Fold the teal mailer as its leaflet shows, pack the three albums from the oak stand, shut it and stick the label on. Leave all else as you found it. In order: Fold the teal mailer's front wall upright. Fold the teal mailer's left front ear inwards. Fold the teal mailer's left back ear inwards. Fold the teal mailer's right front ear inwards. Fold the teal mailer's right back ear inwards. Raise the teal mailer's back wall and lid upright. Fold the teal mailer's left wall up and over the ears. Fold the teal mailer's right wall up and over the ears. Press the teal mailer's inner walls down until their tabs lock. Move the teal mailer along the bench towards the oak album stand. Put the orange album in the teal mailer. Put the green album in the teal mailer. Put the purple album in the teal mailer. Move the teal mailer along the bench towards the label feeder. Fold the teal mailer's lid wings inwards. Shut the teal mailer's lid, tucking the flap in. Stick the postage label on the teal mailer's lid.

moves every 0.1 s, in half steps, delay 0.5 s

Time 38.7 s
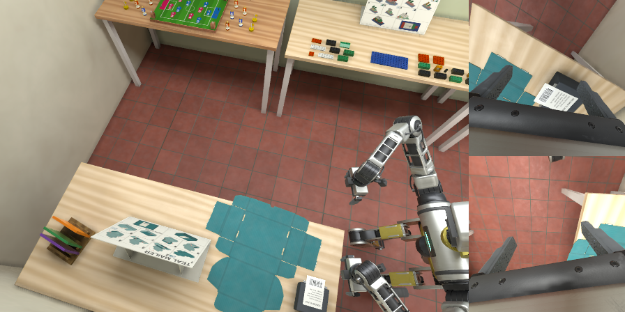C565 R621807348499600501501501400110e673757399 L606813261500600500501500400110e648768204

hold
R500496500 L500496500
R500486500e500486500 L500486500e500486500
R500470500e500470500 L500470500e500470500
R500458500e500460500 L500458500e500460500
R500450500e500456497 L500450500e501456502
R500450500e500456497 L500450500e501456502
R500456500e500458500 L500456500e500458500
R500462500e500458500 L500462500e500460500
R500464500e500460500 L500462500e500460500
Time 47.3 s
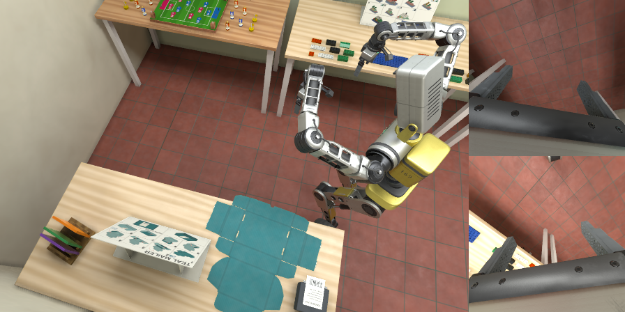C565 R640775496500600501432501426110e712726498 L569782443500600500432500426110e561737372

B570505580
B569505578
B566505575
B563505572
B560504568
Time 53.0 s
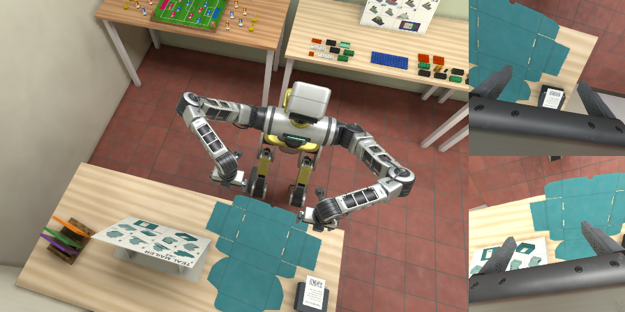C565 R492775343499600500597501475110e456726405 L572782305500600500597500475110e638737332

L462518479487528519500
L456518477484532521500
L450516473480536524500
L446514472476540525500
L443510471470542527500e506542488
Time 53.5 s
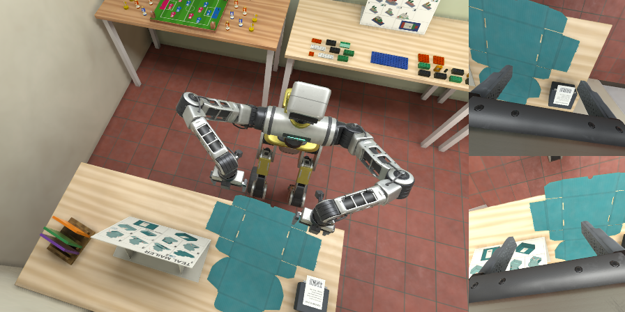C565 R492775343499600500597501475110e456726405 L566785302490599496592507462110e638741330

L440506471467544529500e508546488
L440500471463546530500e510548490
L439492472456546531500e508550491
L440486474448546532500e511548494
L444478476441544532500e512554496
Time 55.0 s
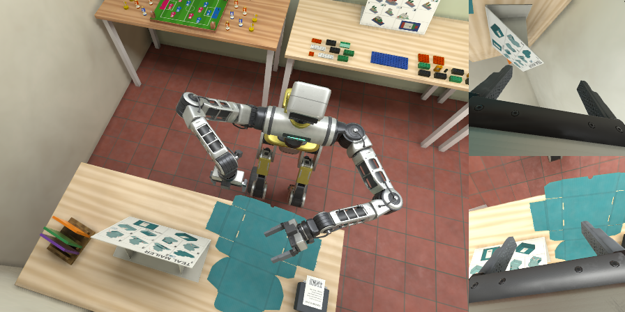C565 R492775343499600500597501475110e456726405 L527776284410528466512441420110e644776325

L429488542448516503500e440496487
L429498555447520502500
L425516569446524497500e434502492
L426528578447526492500e438496494
L432540581447528489500e441494497
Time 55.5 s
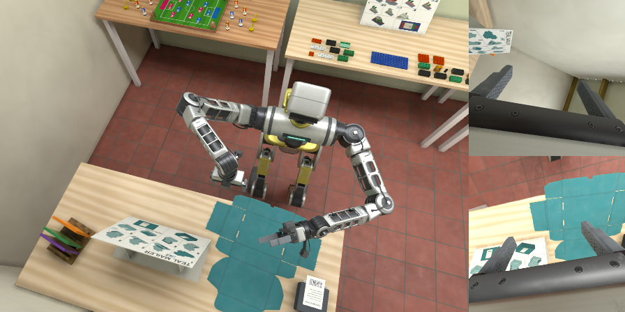C565 R492775343499600500597501475110e456726405 L521762287406480473525405481110e639787326

L436556583448530483500e440492499
L441568583448532480500e440490502
L447574581446532477500e438484504
L454580576445532473500e438482506
L460582566442530470500e438478509
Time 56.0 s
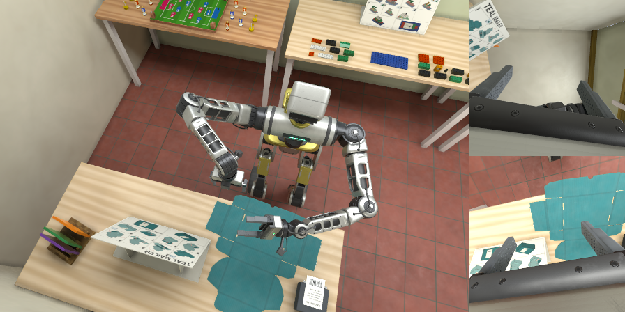C565 R492775343499600500597501475110e456726405 L500764305403476507525407528110e620785323

L472586551442530467500e443476513
L489590534444528466500e450476512
L510590515444528466500e462478510
L530584496445528467500e475484507
L546578478448528465500e481484505
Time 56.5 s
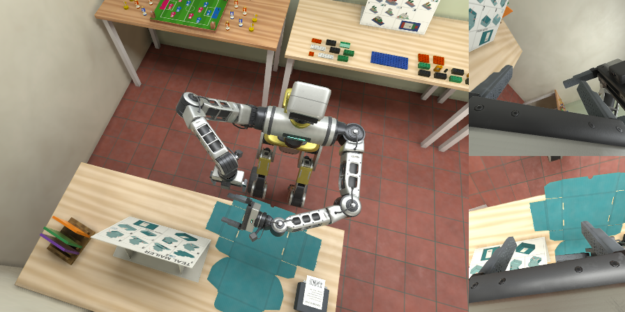C565 R492775343499600500597501475110e456726405 L485784327409509541522426564110e603781324

L555572466451526462500e484486505
L557562459456522461500e485490507
L557550453461518462500e488490507
L558542451465514464500e488488504
L555532450467512465500e489492506
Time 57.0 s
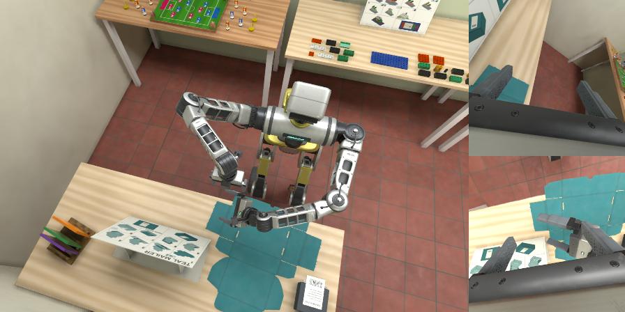C565 R492775343499600500597501475110e456726405 L486805333429554546524457587110e594777327

L553522452471510467500e492494506
L549514455476506470500e491490505
L545510461479504474500e493492503
L541504464481504477500e494496502
L533500471484502480500e493496503
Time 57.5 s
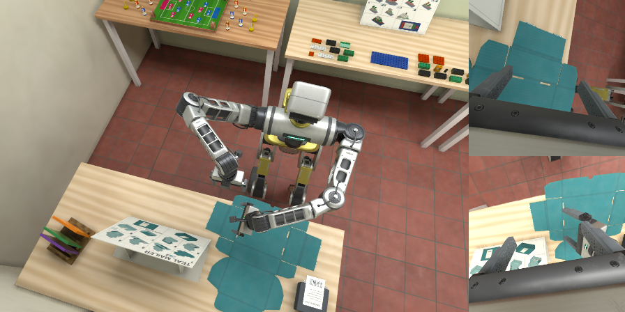C565 R492775343499600500597501475110e456726405 L503822320466590526533486593110e590774328

L527502476488500482500e491494505
L520500481491500486500e496496501
L514498489494500492500e499498498
L508496494
L503498497499500498500
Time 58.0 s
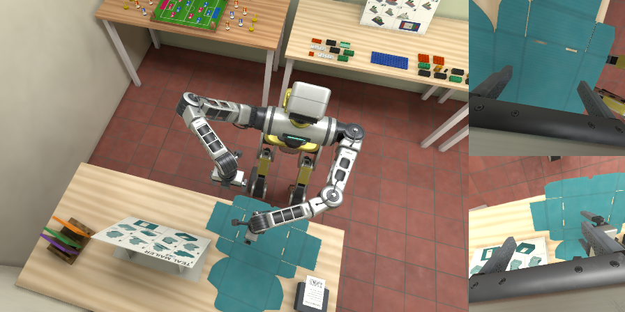C565 R492775343499600500597501475110e456726405 L515825308491599507536497593110e588772329

hold
hold
R500504503500502500500
R496516511502508496500
R492532522502516490495
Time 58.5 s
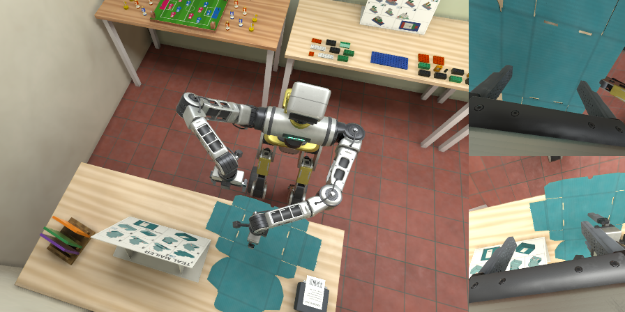C565 R492775343499600500597501475110e456726405 L519825305500600500536500593110e587772329

R491550533504524486500
R489560540506530485496
R486564543505534483500
R486564543505534483497
R487564541505532483500
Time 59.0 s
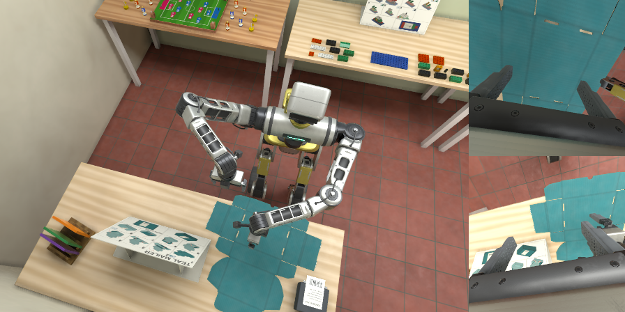C565 R491779345503600501595498469105e454729408 L519825305500600500536500593110e587772329

R487564541506532482496
R487564544507532484500
R487564541506532485497
R489562540505532483500
R487562541505532483496
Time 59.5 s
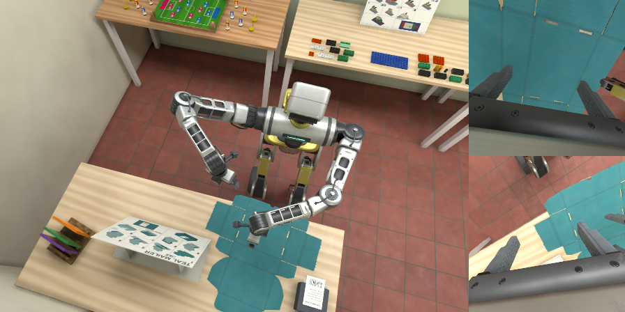C565 R487796356518598501580486442098e444743420 L519825305500600500536500593110e587772329

R487564541507532484500e509622562
R487564541507532484497e524616568
R487564538505532483500e539612571
R489562537505532483497
R499554527506532485500
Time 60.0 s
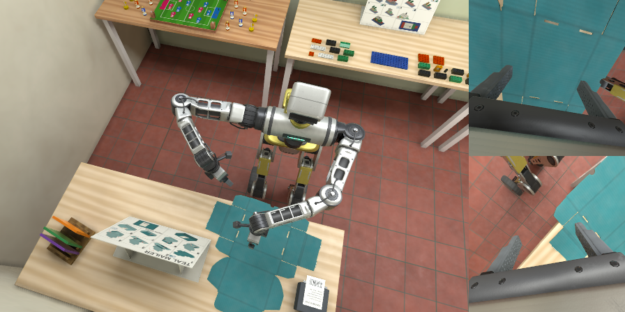C565 R484812367533594498559478422087e439762432 L519825305500600500536500593110e587772329

R511548514506532485500
R535534489506532485500
R559520468506532485500
R575506450504528486500
R582496439503524487497 L500502500500500500492
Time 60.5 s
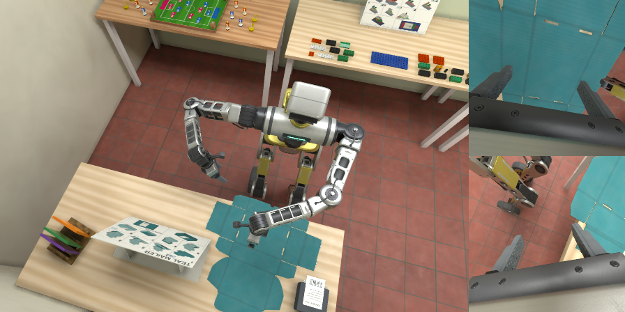C565 R481830378547588490525476406081e449797454 L519825305500600500536500593110e587771329

R571494445504520489500e454446434 L500508500
R553494457502516490500e467456444 L500514500
R545494463501514492500e491506454 L500516500
R554494459501516492500e517572451 L500524500500502500486
R571494445502518490500e534606431 L500538500
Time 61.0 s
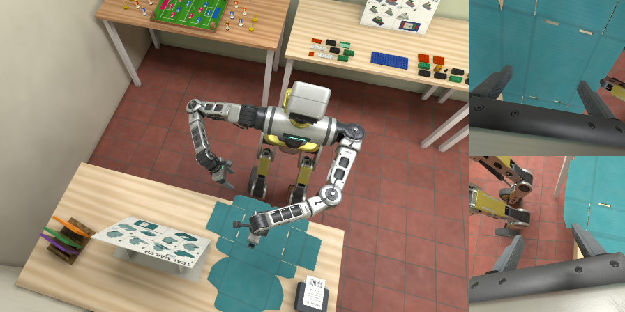C565 R495836370554582481498478402081e450799452 L519825305500600500536500593110e587771329

R582496436504522489500e544604415 L500548500500500500486
R582502433504522489500e552590414 L500550500
R566518444502518490500 L500546500500500500492
R532540464501510494500 L498536501
R508544481 L498526501
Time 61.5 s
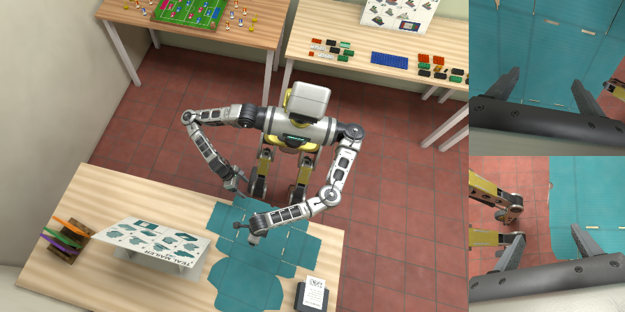C565 R513834356558577473478482404078e447805433 L519831305500600500536500593088e587775329

R498526494500502500500
hold
hold
hold
R500510500 L502512496
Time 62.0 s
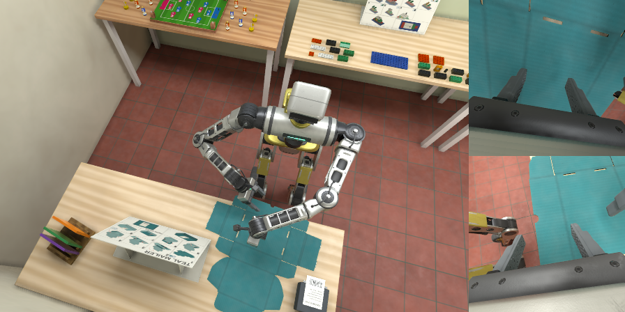C565 R527840344559574467465486407078e457820419 L519841305500600500536500593066e586779330

R500522497497500500500 L502526496
R502528496491500502500 L500534497
R500530497488500504500 L499534498
R500528497487500506500 L500528500
R497526497487500506500 L500522500
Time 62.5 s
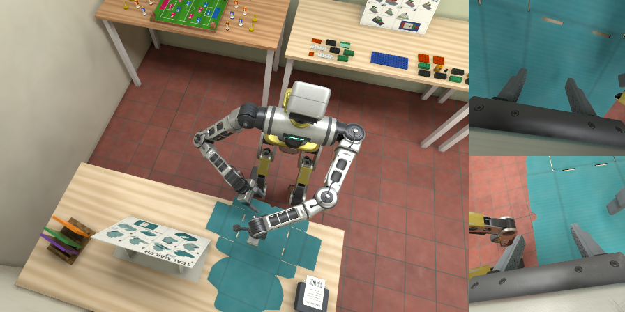C565 R527842343559574466464486408078e457821421 L519843304500600500536500593066e586781331

R499522498488500504500 L500520500
R499516498490500503500 L500516500
R500508500 L500514500
hold
hold
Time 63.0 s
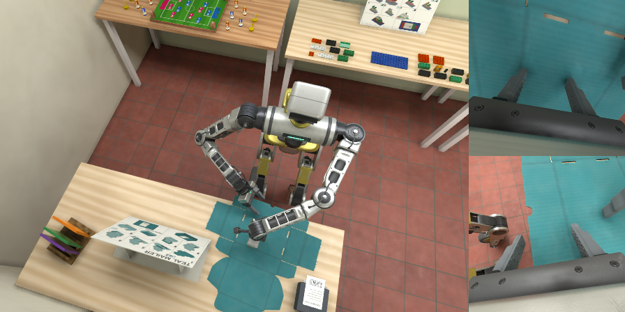C565 R527849343556572460465477409078e459823424 L519851304500600500536500593066e585784332

R499500498
hold
hold
R497502497
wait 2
R500500497
hold
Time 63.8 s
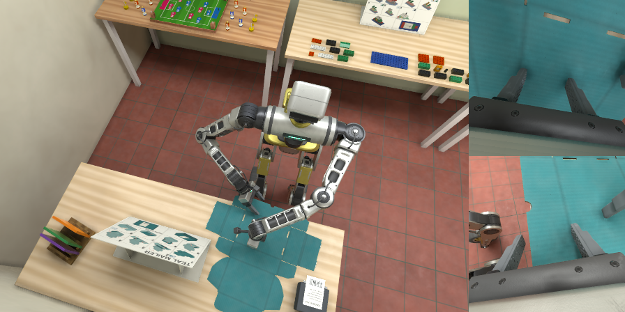C565 R527852343555571456466471411078e459823428 L519852304500600500536500593066e584785332

hold
R494506487487502506500
R490506478476502512494
R493492485482502512500
R497474493490504513490
R497462493497508515500
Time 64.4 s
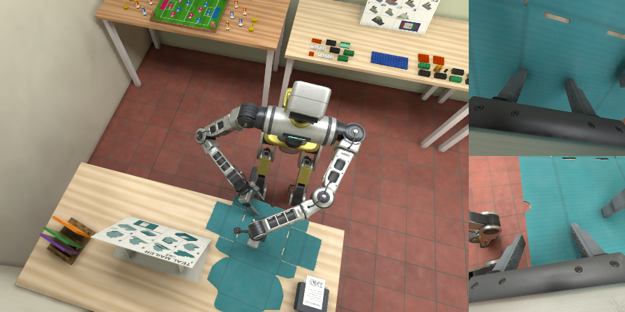C565 R526852342555571456466471411078e459823427 L519852304500600500536500593066e584785332

R496458488501508517489
R496462485505508516500
R494468479509510514487
R492476478511506507500
R493488475516504500489
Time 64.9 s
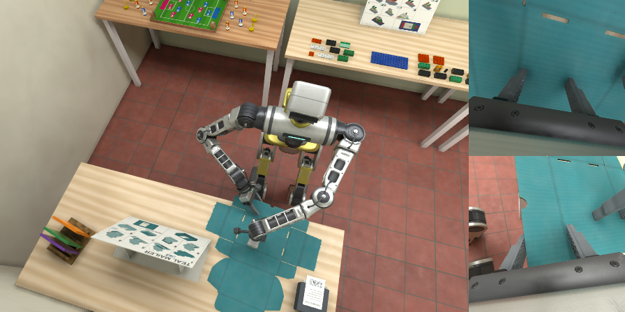C565 R525851340548570446468457416063e460824429 L519852304500600500536500593066e584785332

R492494478522502495500
R492500481526500491492
R492500483530500489500
R494500487534502488493
R497500493534502488500e514500457
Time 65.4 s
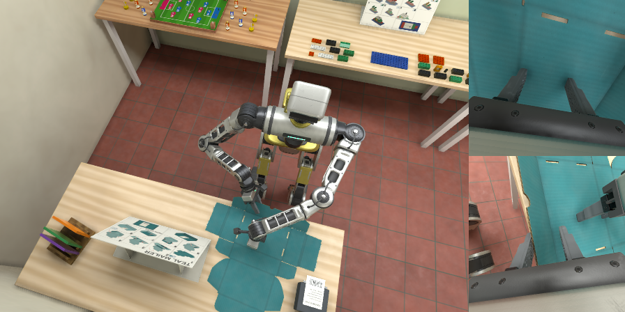C565 R524842336535579449467459415031e463826415 L519852304500600500536500593065e584785332

R497500497531500488500
R497500497521500491500
hold
hold
R497500497500500500483
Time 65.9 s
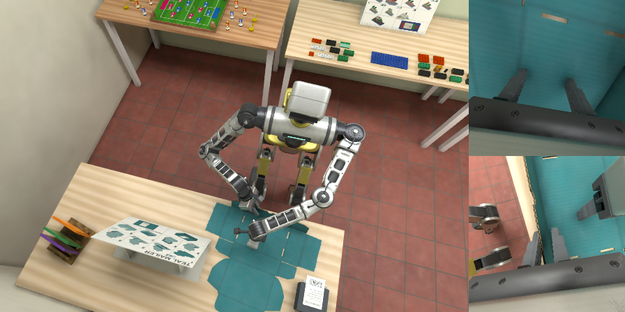C565 R523841333542586471464487408017e465825403 L519852304500600500536500593065e584785332

hold
hold
hold
hold
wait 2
L501502502
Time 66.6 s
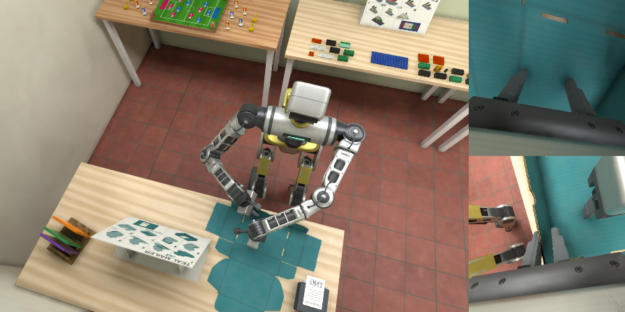C565 R523842333547587482464500407017e466825400 L519852304500600500536500593065e584785332

R501502502 L507488502500500500503
L528474500502500506500
R503502503 L554468500504500512505
R504502505502498499500 L576472495507498518500
R505502506 L587478494508498519500
R508502507 L593488491508498519500
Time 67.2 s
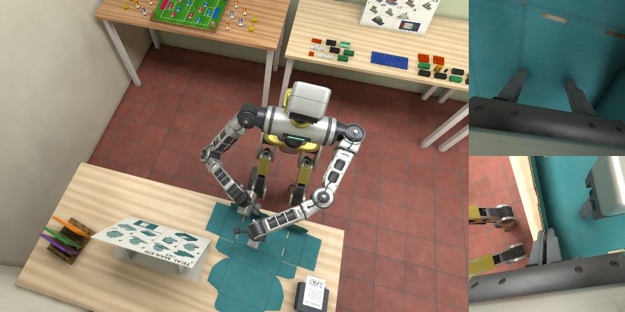C565 R523841332546587481464499407003e466825400 L519851304500600500536500593066e586785331

R508502507503496500500 L594496488508498519504
R506502508 L592498490508498519500
R505502506 L592498490508498519500
R505502506502496499500 L592496490508498519500
R508502507 L595496490507498518503
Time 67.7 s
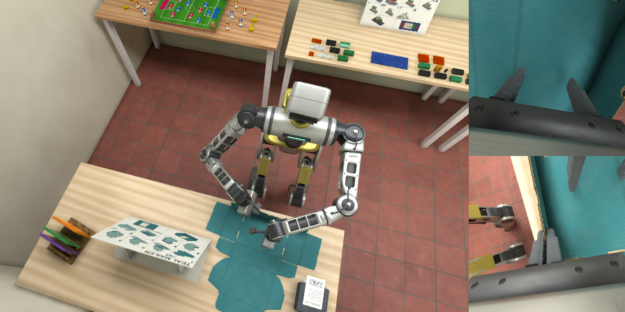C565 R523841333546587481464499407003e466825400 L535845303488599504535500594071e609783323

R508502507502496499500 L593496491507498518500
R508502507 L593498494508498519500
R507502505502496499500 L592498505507498518500
R505502506 L586496520507498515500
R506502508 L558498553505498509500
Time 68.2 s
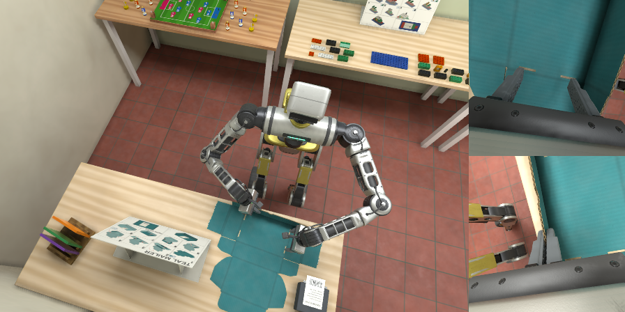C565 R525841335547587482467499406003e466825401 L563843300468594511533501594078e647787328

R505502506502496499500 L526500577503498503503
R504502505 L489500560
R504502502 L467502529
R503502500 L469502510500500500500
hold
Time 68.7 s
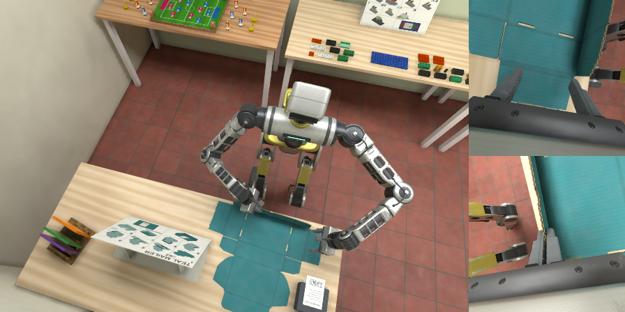C565 R526841336547587483468499405003e466825401 L585842301454588515531500595078e666787339

hold
hold
hold
hold
L489500493
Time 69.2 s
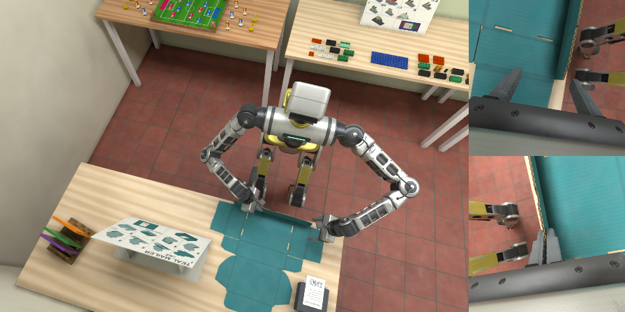C565 R527841337547587484470499405003e466825401 L584842313453587515530500595081e671787343

L479500484
L473500470
L472500459
L458500452
L444500453
L431500469
L426500488
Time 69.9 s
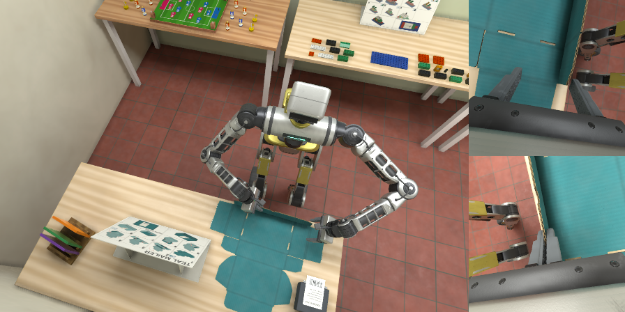C565 R527841337547587484470499405003e466825401 L581842311453587515530500595081e667788340

L428500512
L437500530
L451500545
L465500549
L477500542
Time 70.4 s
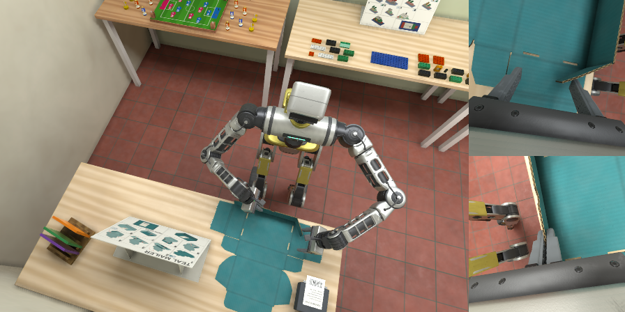C565 R527841337547587484470499405003e466825401 L567842301453587515531500595081e651791331

L487500529
L497502515
L503502500
L512502470
L523500443500500500480
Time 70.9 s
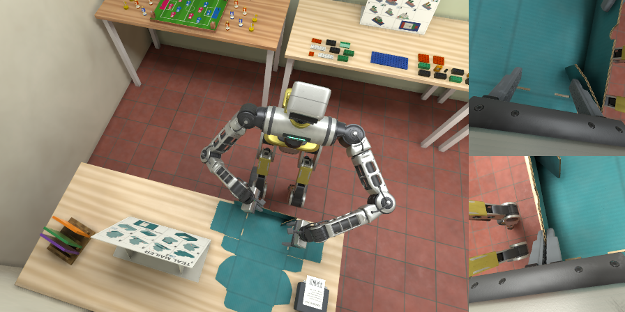C565 R527841337547587484470499405003e466825401 L553842310453587515530500595081e646792329

L541498430491500502500
L559498429483500504460
L566500426478498505479
L565504419478498505477
L557514415477500503500
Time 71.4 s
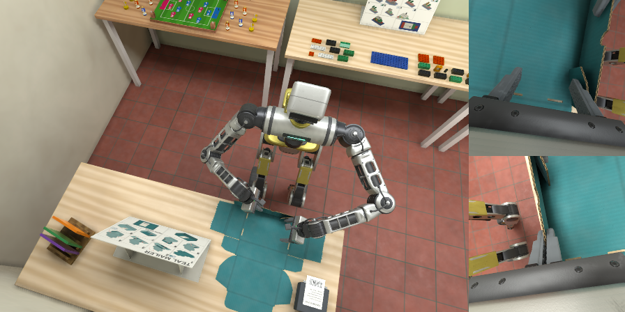C565 R527841337547587484470499405003e466825401 L553843309453587515530500595081e646792329

R500500500 L549524411475500505482
R498492501501500494500 L539528414478500505500
R496480501498500488500 L529526428483500504500
R493476501497500487500 L504518461488500502500
R496480501496500488500 L481508492e488500494
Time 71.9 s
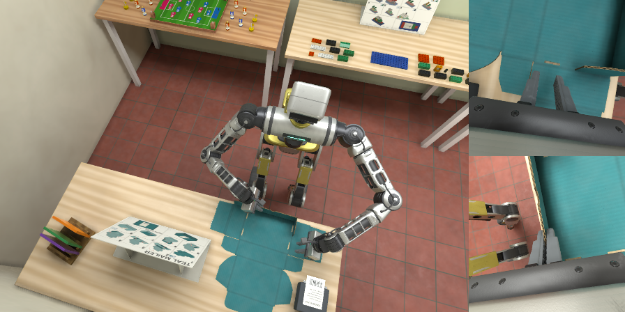C565 R527841337547587484470499405003e466825401 L568842290450586502529515594018e653791332

R498492501498500494500 L468502508e489492493
R500504500500500500500 L465496511e487496493
R504512499504500505500 L474480509503500500500
R507516497503500507500 L479464509506500501500
R507518497503498507500 L475462510508502501500
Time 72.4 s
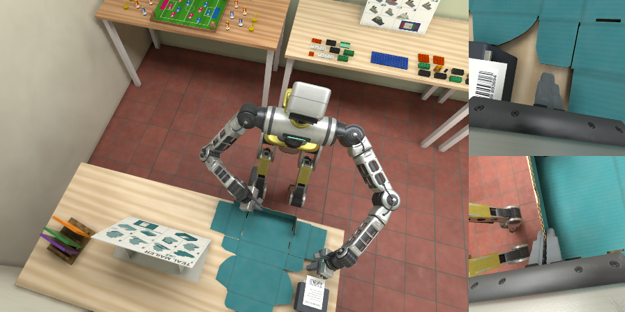C565 R526838337552584483470500405003e465825402 L576849271447584487529532590000e652794333

R506518498502498506500 L468468511511502501500
R504512499501500504500 L458476511511500501500
L450484515507500499500
L444492517501498492500
L441496517496496483500
